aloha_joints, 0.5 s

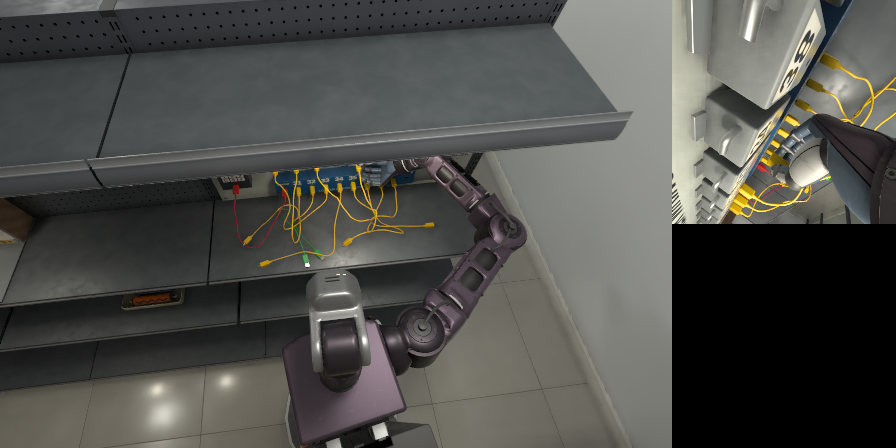R joints 82 65 -77 87 120 -58 126, 571 -222 1249, 44 90 -6, 6 -10 -99, 9, tips 12 28 104, 17 50 105, 3 49 105, -11 44 102, -24 46 92. Torso joints 837. Base. Camera -13 17 2001, 48 -13 -87, -28 -96 -1
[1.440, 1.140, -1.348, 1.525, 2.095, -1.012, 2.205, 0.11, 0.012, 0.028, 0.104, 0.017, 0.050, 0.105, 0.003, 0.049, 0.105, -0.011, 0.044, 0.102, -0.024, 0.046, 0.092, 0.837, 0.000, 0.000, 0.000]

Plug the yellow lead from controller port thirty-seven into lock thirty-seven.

[1.441, 1.114, -1.344, 1.479, 2.098, -1.025, 2.188, 0.00, 0.015, 0.045, 0.098, 0.017, 0.039, 0.101, 0.003, 0.042, 0.102, -0.011, 0.045, 0.102, -0.024, 0.046, 0.092, 0.837, 0.000, 0.000, 0.000]
